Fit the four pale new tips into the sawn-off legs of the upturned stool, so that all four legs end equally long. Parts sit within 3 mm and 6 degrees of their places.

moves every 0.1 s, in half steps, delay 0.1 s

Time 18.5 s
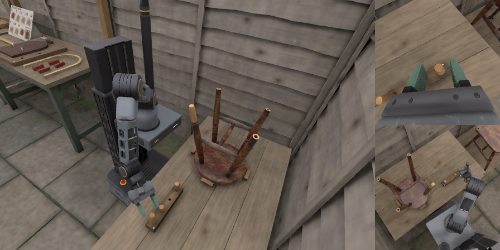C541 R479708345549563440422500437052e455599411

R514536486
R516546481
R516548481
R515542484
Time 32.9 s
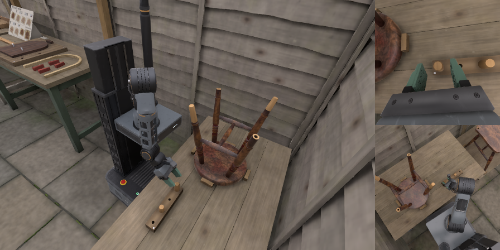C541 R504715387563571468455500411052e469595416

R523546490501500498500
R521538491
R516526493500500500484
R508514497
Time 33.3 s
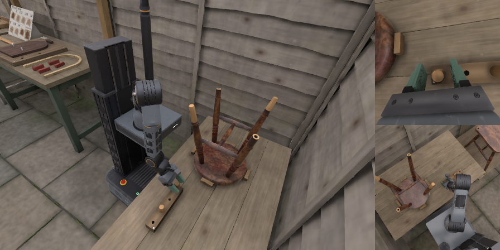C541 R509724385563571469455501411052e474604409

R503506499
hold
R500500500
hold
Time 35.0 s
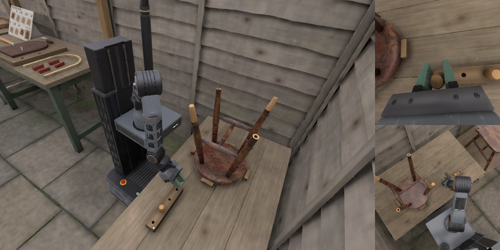C541 R510711384563571469455501411026e472593420

R507396505498490499500
R509396506497488501500
R510398506497486501500
R511402509497484501500
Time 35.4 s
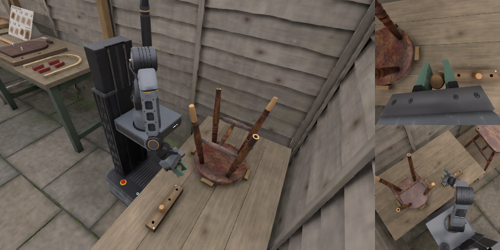C541 R511691385565571472462499408026e467581435

R513404512497480501500
R514400514497478501500
R517400518497478501500
R520400519496476500500
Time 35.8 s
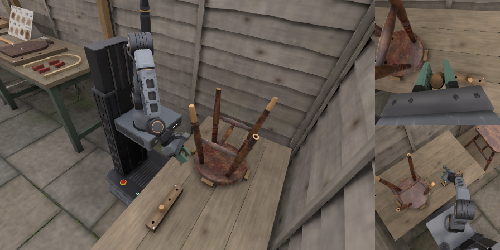C541 R514669387568571480476496403026e461574453

R523400524495476502500
R525400529497476503500
R529404535497476501500
R531408541497476501500
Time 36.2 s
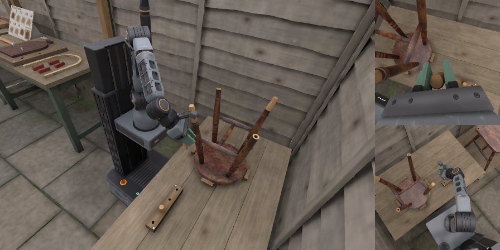C541 R519647393569571490494493400026e457572467

R532412548496476500500
R536416556496476500500
R539424563496476500500
R542434573497476501500
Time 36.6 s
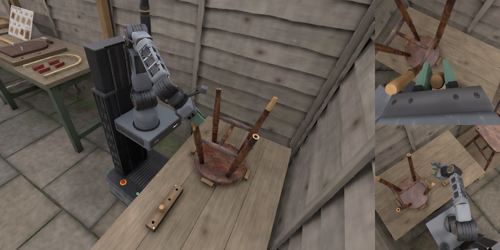C541 R527627404570572500512489401026e452572476

R542448582497476501500
R541460590496476500500
R541472596496476500500
R537484599497476501500
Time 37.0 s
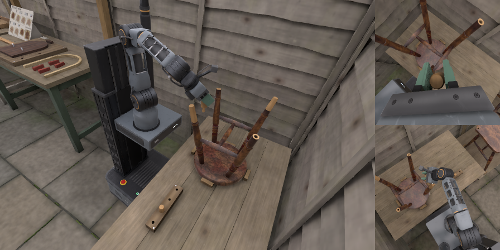C541 R536617423568573510529486405026e446573481

R534494602498476499500
R531500605498474499500
R528506606497476501500
R526514606497478501500
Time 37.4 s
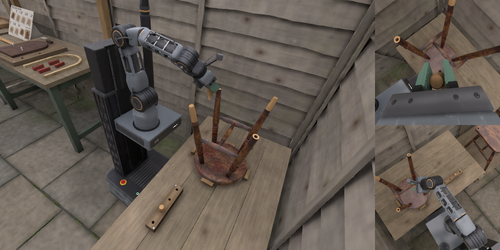C541 R543615445564574520546484413026e439575481

R522516604497480501500
R521516603498484499500
R519518601500488500500
R519518596502492501500
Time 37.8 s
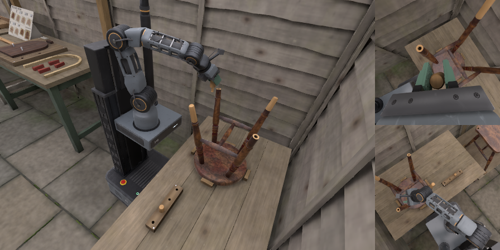C541 R548619468561575526557482420026e435575476

R514516577
R509512551
R506508528
hold
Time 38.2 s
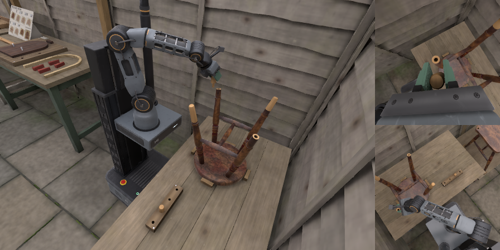C541 R551621483560575528559482421026e436575470

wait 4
R500500500
hold
hold
R512502513
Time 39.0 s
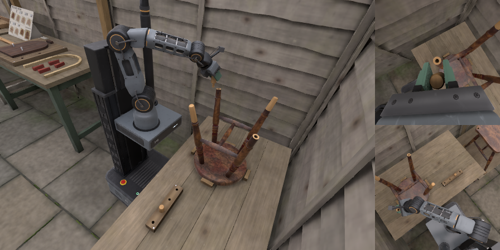C541 R551622483560575528559483421026e436575470

R526506526
R534510533498498499500
R532512533
R525514523
